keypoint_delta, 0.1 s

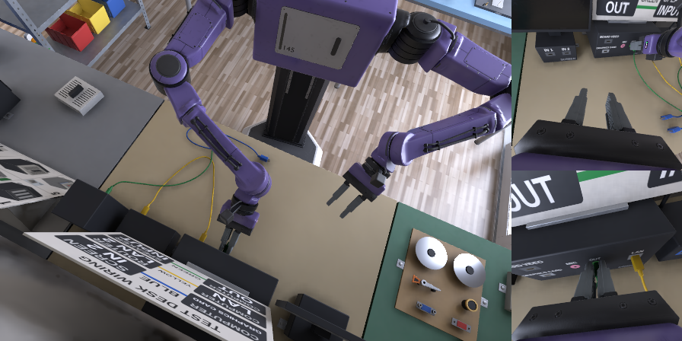R -30 795 113, -32 66 -69, -91 0 42, 10. L 264 720 208, -55 64 -53, -69 0 72, 36. Base. Camera 869, 6 92 39, 100 -6 0

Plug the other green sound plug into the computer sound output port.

R501499502518500491480500509 L500500501500499499500499499 B500500500
